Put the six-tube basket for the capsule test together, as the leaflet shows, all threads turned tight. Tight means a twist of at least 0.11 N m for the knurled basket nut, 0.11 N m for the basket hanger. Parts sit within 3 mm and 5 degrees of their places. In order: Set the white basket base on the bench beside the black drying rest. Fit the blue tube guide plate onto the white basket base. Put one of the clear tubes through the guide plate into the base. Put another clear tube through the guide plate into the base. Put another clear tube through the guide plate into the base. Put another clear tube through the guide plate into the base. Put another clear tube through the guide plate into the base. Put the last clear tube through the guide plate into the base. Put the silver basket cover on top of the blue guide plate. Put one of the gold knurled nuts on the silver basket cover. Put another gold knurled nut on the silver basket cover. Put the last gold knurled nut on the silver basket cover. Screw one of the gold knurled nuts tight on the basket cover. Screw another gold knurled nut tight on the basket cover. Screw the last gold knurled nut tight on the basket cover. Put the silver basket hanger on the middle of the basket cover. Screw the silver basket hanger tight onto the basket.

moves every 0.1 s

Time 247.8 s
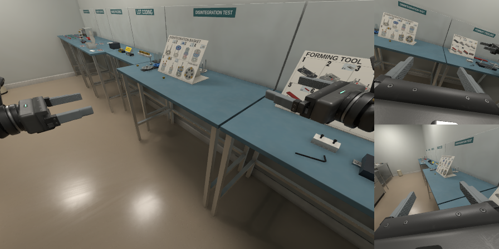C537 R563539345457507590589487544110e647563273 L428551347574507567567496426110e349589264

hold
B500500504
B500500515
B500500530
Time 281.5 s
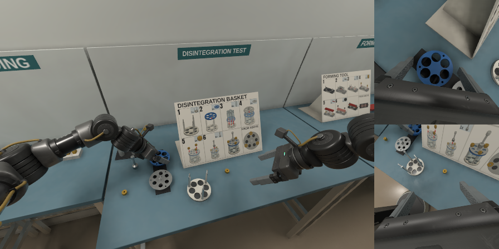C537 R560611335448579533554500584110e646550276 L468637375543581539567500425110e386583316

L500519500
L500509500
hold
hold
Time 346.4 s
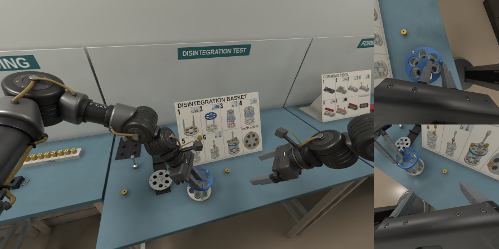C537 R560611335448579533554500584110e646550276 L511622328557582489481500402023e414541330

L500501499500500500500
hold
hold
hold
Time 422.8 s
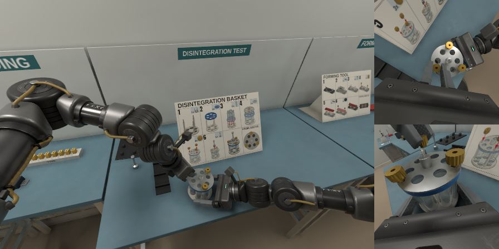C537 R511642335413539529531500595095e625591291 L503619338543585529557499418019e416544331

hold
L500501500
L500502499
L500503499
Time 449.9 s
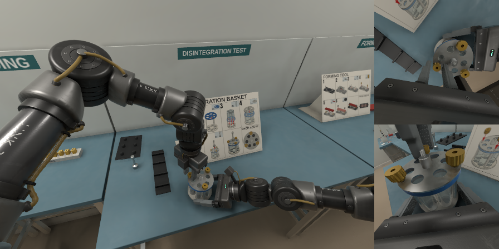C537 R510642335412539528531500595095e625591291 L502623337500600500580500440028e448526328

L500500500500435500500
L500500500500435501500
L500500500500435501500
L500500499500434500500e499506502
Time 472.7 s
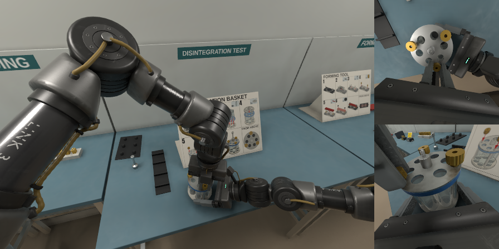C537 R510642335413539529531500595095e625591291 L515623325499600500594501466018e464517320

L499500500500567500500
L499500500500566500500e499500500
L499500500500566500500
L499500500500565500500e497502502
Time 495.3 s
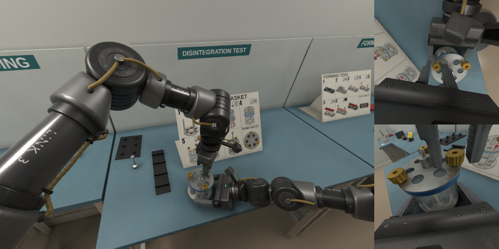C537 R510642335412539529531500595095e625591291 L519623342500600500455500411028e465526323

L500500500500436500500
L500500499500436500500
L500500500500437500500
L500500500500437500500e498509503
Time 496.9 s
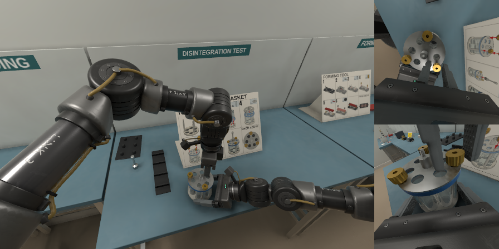C537 R510642335412539529531500595095e625591291 L519623342500600501508499600028e463534327

L500500500499436500500e501501500
L500499501500436500500e500500500
L500500500500436500500e499503501
L500500500500444500472
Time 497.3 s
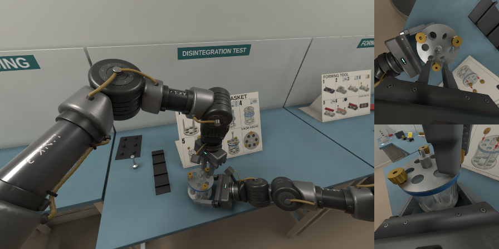C537 R510642335412539529531500595095e625591291 L519623342500600500430500572028e463534327

L500500500500484500500
L500500500500530500500
L499500500500558500500e503485495
L499500500500566500500
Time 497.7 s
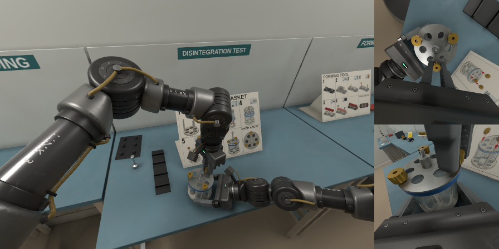C537 R510642335413539529531500595095e625591291 L519623342500600500460500592018e463533326

L499500500500567500500
L500500500500567500500e506484493
L500500500500566500500
L500500500501566500500
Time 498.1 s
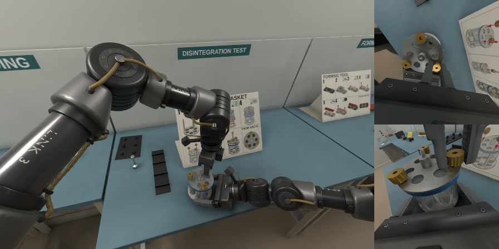C537 R510642335413539529531500595095e625591291 L519623342500600500547500588018e465526324

L499500500500565500500
L499500500500566500500e503492496
L499500500500566500500e501498499
L499500500500566500500e499501501
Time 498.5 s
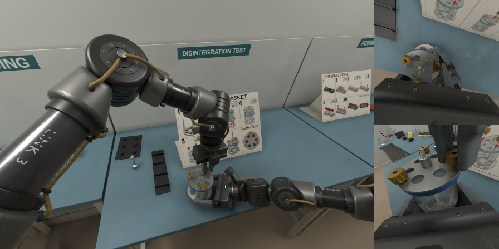C537 R510642335412539529531500595095e624591291 L519623342500600500595500531018e467523322

L499500500500566500500e499500500
L499500499500566500500e500498499
L499500499500566500500e500500500
L499500500500566500500e499501501
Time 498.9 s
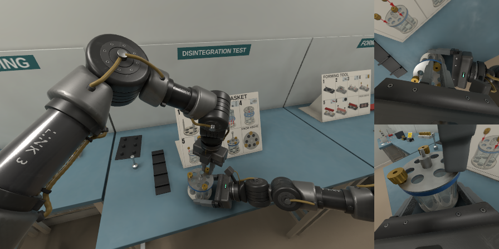C537 R510642335412539529531500595095e624591291 L519623342500600500584500446018e467523322

L499500500500566500500e500500500
L499500500500565500500e499500500
L499500500500566500500e499500500
L499500500499566500500e500500500
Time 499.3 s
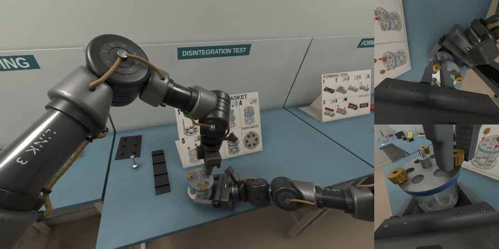C537 R510642335412539529531500595095e624591291 L519623342500600500500500400018e467523322

L499500500500566500500e500499500
L499500500500565500500e498501501
L499500500500566500500e499502501
L499500500500566500500
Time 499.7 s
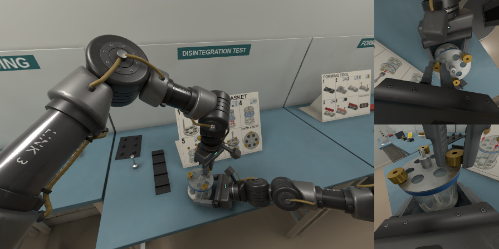C537 R510642335412539529531500595095e624591291 L519623342500600500422500437018e467523322

L499500500500566500500
L499500500500562500500
L499500500500542500500
hold
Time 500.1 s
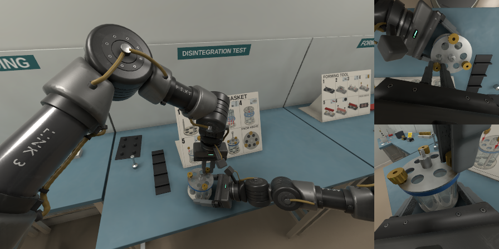C537 R510642335412539529531500595095e624591291 L519623342500600500400500501018e469519319

hold
hold
L499500500500475501510
L499500500500451501500
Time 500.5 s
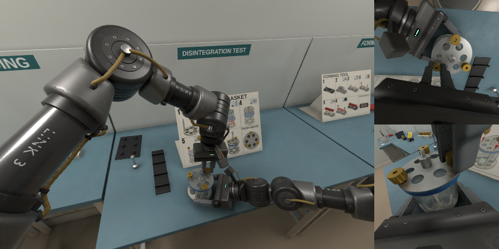C537 R510642335412539529531500595095e624591291 L519623342500600500402500482026e469520320

L499500500500436500500
L500500500500435500500
L500499500500434500500
L501500500500434500500
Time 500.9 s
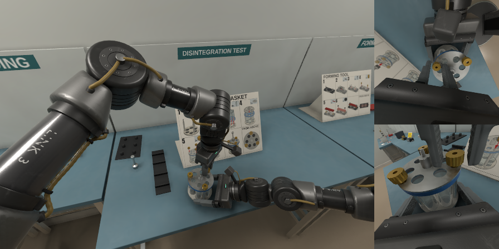C537 R510642335412539529531500595095e625591291 L519623342500600500450500413028e466526323

L500500499500434500500
L500500500500434500500
L500500500500435500500
L500500500500435500500e498511504
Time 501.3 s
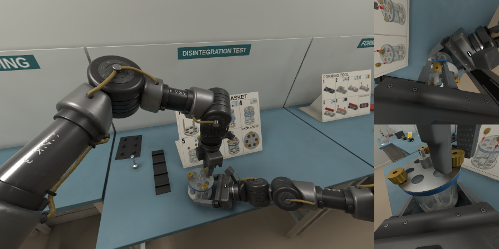C537 R510642335412539529531500595095e625591291 L519623342501600500536499407028e463532326

L500500500500434501500e499507502
L500499499500435501500e501501500
L500500499500435500500e500500500
L500500500500434500500e500499500
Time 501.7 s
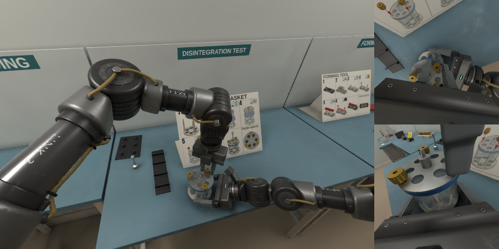C537 R510642335412539529531500595095e624591291 L519623342500600500595500468028e463534327

L500500500500434500500e501497499
L500500500500434500500
L500500500500434500500e500500500
L499500500500434500500e500500500
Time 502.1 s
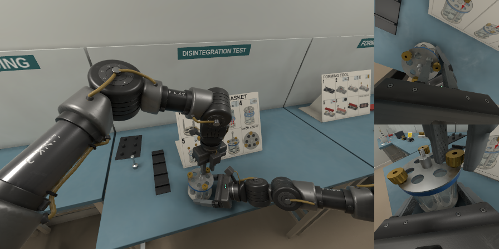C537 R510642335412539529531500595095e625591291 L519623342501600500584499554028e462534327

L499500500500435501500e502498499
L500500499500435500500e502498499
L500499500500434500500e501500500
L500500500500434500500e500501500
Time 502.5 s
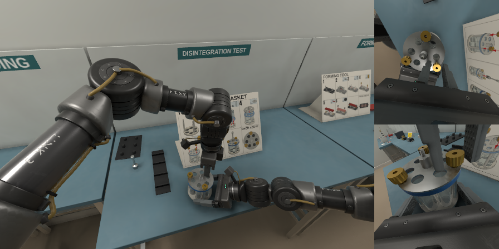C537 R510642335412539529531500595095e624591291 L519623342500600500512500599028e463533327

L500500500500434500500e500501500
L500500499500434500500e500501500
L500499500500434500500e500500500
L499500500500443500472e500500500
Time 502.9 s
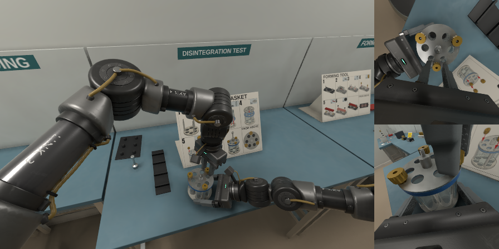C537 R510642335412539529531500595095e625591291 L519623342500600500431500573028e463534327

L499500500500484500500
L500500500500529500500
L500499500500558500500e504486495
L500500500500566500500
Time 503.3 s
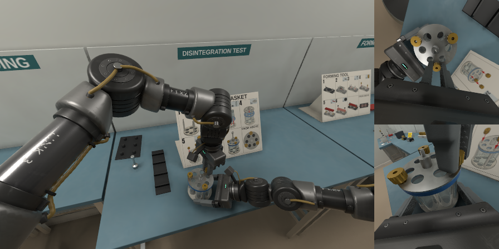C537 R510642335412539529531500595095e625591291 L519623342500600500462500592018e464531326

L500500500500566500500e506481492
L500500500500566500500
L500500500500567500500
L500500500500566500500
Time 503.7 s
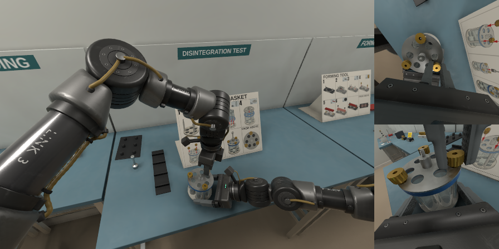C537 R510642335413539529531500595095e625591291 L519623342500600500548500588018e466525323

L500500500500566500500e503493496
L499500500500566500500e501498499
L499500500500566500500e499502501
L499500499500566500500e499502501
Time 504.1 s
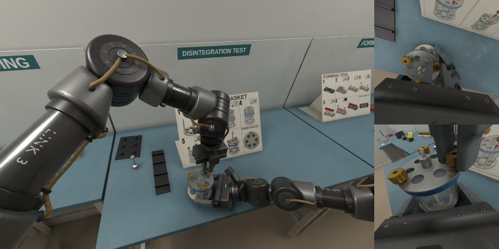C537 R510642335412539529531500595095e624591291 L519623342500600500596500529018e467523322

L499500499500566500500e499500500
L499500499500566500500e500500500
L499500499500566500500e499499500
L499500499500565500500e500500500
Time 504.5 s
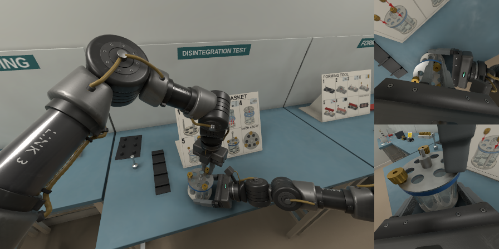C537 R510642335412539529531500595095e624591291 L519623342500600500576500436018e467523322

L499500500500566500500e500499500
L499500500500566500500e499500500
L499500500500566500500e499500500
L499500500500565500500e500500500
